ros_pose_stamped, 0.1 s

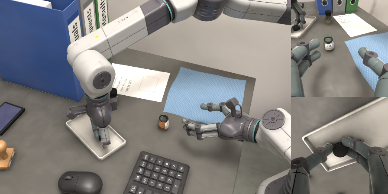R 787 -331 20, 0 0 -100, -8 -100 0, 19, tips 0 -19 145, 12 13 146, -12 20 146. L 543 -248 84, 41 -85 -34, -90 -43 0, 68, tips 0 43 146, 12 -42 147, -12 -42 147. Camera 936 246 740, -31 -65 -69, -91 42 2
right_pose: {position: {x: 0.7869, y: -0.3311, z: 0.0203}, orientation: {x: 0.999, y: -0.040, z: -0.001, w: 0.002}}
right_gripper: {position: 0.0186}
right_thumb: {thumb_x: 0.0000, thumb_y: -0.0194, thumb_z: 0.1449}
right_index: {index_x: 0.0115, index_y: 0.0127, index_z: 0.1460}
right_middle: {middle_x: -0.0115, middle_y: 0.0198, middle_z: 0.1462}
left_pose: {position: {x: 0.5429, y: -0.2480, z: 0.0845}, orientation: {x: 0.693, y: -0.435, z: 0.486, w: 0.306}}
left_gripper: {position: 0.0677}
left_thumb: {thumb_x: 0.0000, thumb_y: 0.0430, thumb_z: 0.1456}
left_index: {index_x: 0.0115, index_y: -0.0417, index_z: 0.1466}
left_middle: {middle_x: -0.0115, middle_y: -0.0420, middle_z: 0.1468}

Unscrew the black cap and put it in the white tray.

right_pose: {position: {x: 0.7867, y: -0.3317, z: 0.0193}, orientation: {x: 0.999, y: -0.040, z: -0.001, w: 0.001}}
right_gripper: {position: 0.0283}
right_thumb: {thumb_x: 0.0000, thumb_y: -0.0255, thumb_z: 0.1449}
right_index: {index_x: 0.0115, index_y: 0.0222, index_z: 0.1460}
right_middle: {middle_x: -0.0115, middle_y: 0.0268, middle_z: 0.1462}
left_pose: {position: {x: 0.5429, y: -0.2483, z: 0.0845}, orientation: {x: 0.693, y: -0.435, z: 0.486, w: 0.306}}
left_gripper: {position: 0.0682}
left_thumb: {thumb_x: 0.0000, thumb_y: 0.0428, thumb_z: 0.1456}
left_index: {index_x: 0.0115, index_y: -0.0420, index_z: 0.1466}
left_middle: {middle_x: -0.0115, middle_y: -0.0423, middle_z: 0.1468}
